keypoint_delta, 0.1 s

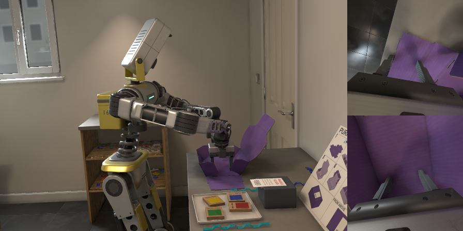R 189 549 1626, 0 98 21, 100 0 -1, 70. L 193 550 1910, 1 100 -6, 14 -7 -99, 61. Base. Camera 565, -1 18 98, 100 6 0

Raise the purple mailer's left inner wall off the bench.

R499514499 L502498496498499502499501493 B500500500
